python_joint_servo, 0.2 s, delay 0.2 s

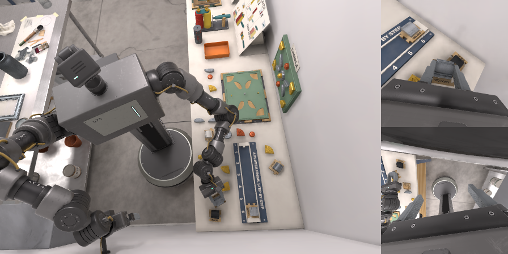R joints 145 2 -147 103 -28 44 -172, 512 -119 411, 0 0 -100, 0 -100 0, 110. L joints 22 35 -44 111 -16 -72 -107, 567 246 83, 70 6 -71, 9 -100 1, 41. Torso joints 879. Base. Camera 606 219 1247, -37 4 -93, 39 91 -11
right.servo_j([2.533, 0.031, -2.560, 1.793, -0.487, 0.771, -3.010])
right.gripper.move(0.110)
left.servo_j([0.387, 0.617, -0.768, 1.931, -0.278, -1.256, -1.875])
left.gripper.move(0.041)
torso.move(0.879)
base.move(0.000, 0.000, 0.000)

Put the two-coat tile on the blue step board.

right.servo_j([2.533, 0.031, -2.560, 1.793, -0.487, 0.770, -3.009])
left.servo_j([0.510, 0.609, -0.882, 1.785, -0.027, -1.505, -1.717])
left.gripper.move(0.030)
